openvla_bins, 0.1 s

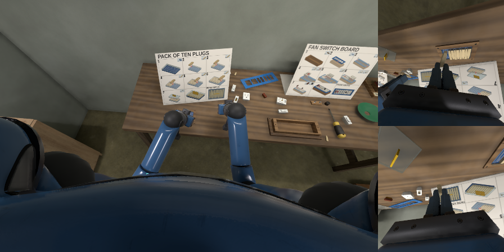R 194 -101 820, 0 -19 98, -100 0 0, 8. L 1 -46 794, 28 -9 96, -87 -44 21, 8. Base. Camera 790, 0 -44 -90

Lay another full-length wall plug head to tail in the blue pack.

128 128 128 128 128 128 19 128 128 128 128 128 128 19 129 128 128
